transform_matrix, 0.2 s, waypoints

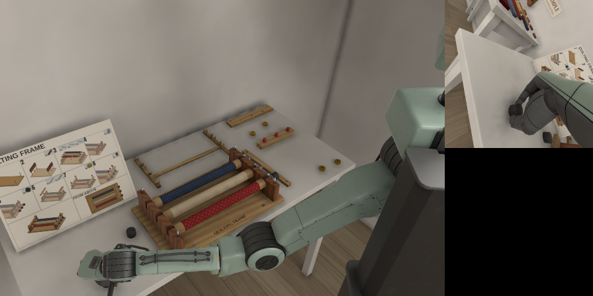R 8 749 841, 33 -8 -94, 25 97 0, 13, tips 19 32 148, 21 76 149, 8 53 86, -13 48 76. Base. Camera -602 395 1871, 77 4 -63, 8 -100 4
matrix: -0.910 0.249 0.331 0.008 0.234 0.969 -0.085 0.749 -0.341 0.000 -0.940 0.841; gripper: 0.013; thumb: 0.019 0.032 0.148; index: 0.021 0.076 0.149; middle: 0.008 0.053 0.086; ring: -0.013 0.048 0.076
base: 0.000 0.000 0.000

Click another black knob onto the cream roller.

matrix: -0.914 0.257 0.313 0.009 0.241 0.966 -0.089 0.749 -0.326 -0.005 -0.945 0.858; gripper: 0.000; thumb: 0.021 0.050 0.144; index: 0.023 0.060 0.145; middle: 0.008 0.053 0.082; ring: -0.013 0.048 0.074
